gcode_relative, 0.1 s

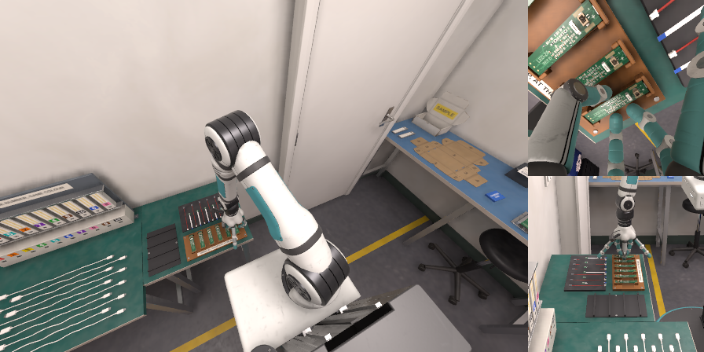R 446 127 827, 0 0 -100, 1 -100 0, 28, tips 0 -22 147, 112 -37 129, 13 18 147, -13 18 146, -112 -36 130. Base. Camera 13 157 1731, 58 -26 -77, -40 -92 0

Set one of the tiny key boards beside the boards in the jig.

G91 G1 X0.0 Y-0.4 Z6.8 A0.0 B0.0 C0.0 S27.6
